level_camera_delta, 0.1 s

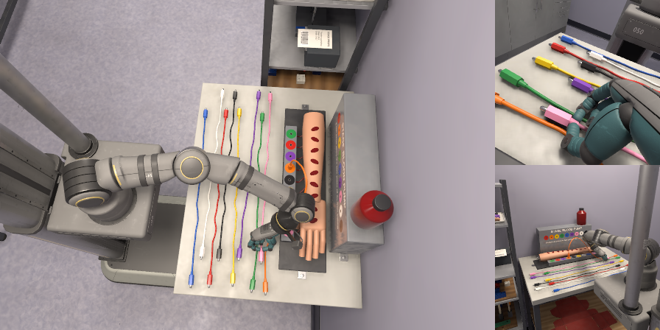R 33 1082 131, -1 88 -47, -100 4 8, 0, tips 15 31 90, 16 46 91, 5 36 60. Base. Camera 1901, -1 94 35, 100 1 0

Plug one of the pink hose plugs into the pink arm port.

R501479500503500497500t501511494i501491495m500500498 B500500500
